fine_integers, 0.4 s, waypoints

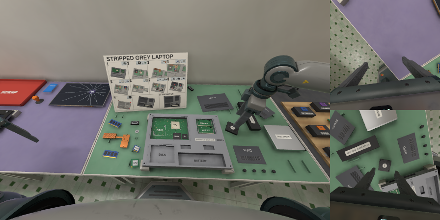R 456 -335 89, 0 0 -100, -88 48 0, 72. L 254 550 125, 0 0 -100, 87 -50 1, 128. Base. Camera 128 2 559, 62 2 -78, 3 -100 0
45625,-33510,8943,16039,-26962,-34,7159,25366,55049,12469,27158,15690,20,12800,0,0,0

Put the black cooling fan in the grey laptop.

45414,-34214,1615,15739,-27092,58,7159,25283,54999,12484,27197,15685,9,12800,-1,-3,0
